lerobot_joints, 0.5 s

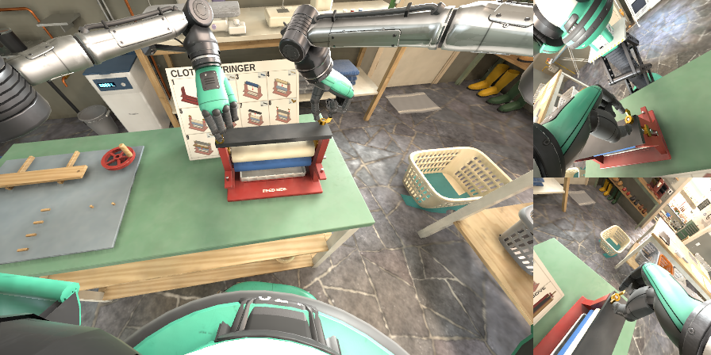R joints 108 15 -109 79 77 -101 128, 559 -98 227, 0 0 -100, 38 -93 1, 14, tips 14 26 124, 15 66 125, 6 44 74, -10 40 66, -22 39 59. L joints 96 37 -91 75 125 -107 -116, 461 168 229, -1 -2 -100, 93 37 -2, 12, tips 15 -27 125, 15 -65 125, 6 -43 74, -10 -40 66, -21 -39 60. Torso joints 284. Base. Head 6 50. Camera 114 8 548, 57 7 -82, 11 -99 -1
{"right_j1.pos": 108.5, "right_j2.pos": 15.2, "right_j3.pos": -109.0, "right_j4.pos": 79.1, "right_j5.pos": 76.8, "right_j6.pos": -101.2, "right_j7.pos": 128.0, "right_grip.pos": 15, "right_thumb_x.pos": 14.2, "right_thumb_y.pos": 25.9, "right_thumb_z.pos": 124.2, "right_index_x.pos": 15.1, "right_index_y.pos": 66.0, "right_index_z.pos": 125.4, "right_middle_x.pos": 6.5, "right_middle_y.pos": 43.6, "right_middle_z.pos": 73.8, "right_ring_x.pos": -9.9, "right_ring_y.pos": 40.4, "right_ring_z.pos": 66.2, "right_little_x.pos": -21.5, "right_little_y.pos": 39.1, "right_little_z.pos": 59.4, "left_j1.pos": 95.7, "left_j2.pos": 37.2, "left_j3.pos": -91.5, "left_j4.pos": 74.7, "left_j5.pos": 124.9, "left_j6.pos": -106.8, "left_j7.pos": -115.9, "left_grip.pos": 13, "left_thumb_x.pos": 14.9, "left_thumb_y.pos": -26.9, "left_thumb_z.pos": 124.7, "left_index_x.pos": 14.9, "left_index_y.pos": -65.3, "left_index_z.pos": 125.4, "left_middle_x.pos": 6.2, "left_middle_y.pos": -43.3, "left_middle_z.pos": 74.2, "left_ring_x.pos": -9.8, "left_ring_y.pos": -40.1, "left_ring_z.pos": 66.2, "left_little_x.pos": -21.4, "left_little_y.pos": -39.0, "left_little_z.pos": 59.7, "t1.pos": 283.7, "forward.pos": 0.0, "left.pos": 0.0, "turn_left.pos": 0.0, "pan.pos": 6.1, "tilt.pos": 49.9}

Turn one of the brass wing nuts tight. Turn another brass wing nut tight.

{"right_j1.pos": 109.3, "right_j2.pos": 15.0, "right_j3.pos": -108.2, "right_j4.pos": 78.4, "right_j5.pos": 77.5, "right_j6.pos": -102.8, "right_j7.pos": 127.0, "right_grip.pos": 12, "right_thumb_x.pos": 15.2, "right_thumb_y.pos": 27.9, "right_thumb_z.pos": 124.0, "right_index_x.pos": 14.9, "right_index_y.pos": 66.3, "right_index_z.pos": 125.7, "right_middle_x.pos": 6.4, "right_middle_y.pos": 43.7, "right_middle_z.pos": 73.9, "right_ring_x.pos": -9.9, "right_ring_y.pos": 40.5, "right_ring_z.pos": 65.8, "right_little_x.pos": -21.1, "right_little_y.pos": 39.2, "right_little_z.pos": 59.1, "left_j1.pos": 96.6, "left_j2.pos": 36.7, "left_j3.pos": -91.0, "left_j4.pos": 74.6, "left_j5.pos": 124.9, "left_j6.pos": -108.2, "left_j7.pos": -115.0, "left_grip.pos": 13, "left_thumb_x.pos": 15.1, "left_thumb_y.pos": -27.5, "left_thumb_z.pos": 124.6, "left_index_x.pos": 15.4, "left_index_y.pos": -65.6, "left_index_z.pos": 125.4, "left_middle_x.pos": 6.1, "left_middle_y.pos": -43.3, "left_middle_z.pos": 74.3, "left_ring_x.pos": -9.8, "left_ring_y.pos": -40.2, "left_ring_z.pos": 66.4, "left_little_x.pos": -21.0, "left_little_y.pos": -39.1, "left_little_z.pos": 59.1, "t1.pos": 283.8, "forward.pos": 0.1, "left.pos": 0.0, "turn_left.pos": 0.0, "pan.pos": 6.1, "tilt.pos": 49.9}
